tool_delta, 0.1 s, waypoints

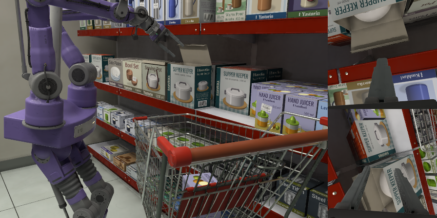R 63 54 1481, 73 63 27, -65 76 2, 52. L 12 -22 1652, 80 36 47, -46 -11 88, 0. Camera 1199, 0 22 97, 100 0 0

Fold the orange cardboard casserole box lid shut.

R490509535509480464500 L520478526487472487500
